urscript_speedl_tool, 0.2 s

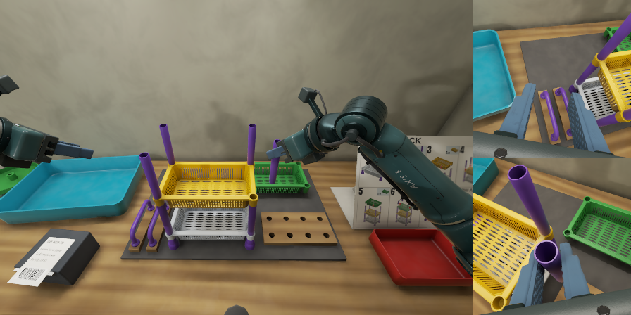R 96 280 406, -47 68 56, 77 0 64, 19. L -343 245 360, 30 68 67, 91 0 -42, 37. Base. Head 0 36. Camera 1353, 0 59 81, 100 0 0

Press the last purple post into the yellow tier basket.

speedl(in_tool([0.147, -0.093, -0.143, 0.02, 0.00, -0.02]), a=5) # right
rq_move(232) # right
speedl(in_tool([0.000, 0.000, 0.000, 0.00, 0.00, 0.00]), a=5) # left
rq_move(170) # left
set_base([0.000, 0.000, 0.00])
set_head([0.00, 0.00])
